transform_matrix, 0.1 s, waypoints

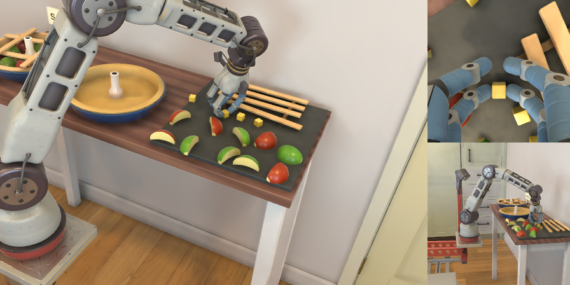R 797 -296 37, 15 27 -95, 89 -46 1, 12, tips 19 -15 145, 18 13 145, -18 16 146, -18 -16 146. Base. Camera -177 -669 683, 75 30 -60, 42 -91 7
matrix: 0.439 0.885 0.152 0.797 0.844 -0.465 0.267 -0.296 0.307 0.011 -0.952 0.037; gripper: 0.012; thumb: 0.019 -0.015 0.145; index: 0.018 0.013 0.145; middle: -0.018 0.016 0.146; ring: -0.018 -0.016 0.146
base: 0.000 0.000 0.000

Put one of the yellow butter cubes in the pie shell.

matrix: 0.449 0.883 0.140 0.797 0.842 -0.470 0.263 -0.296 0.298 0.000 -0.954 0.037; middle: -0.018 0.013 0.146; ring: -0.018 -0.014 0.145
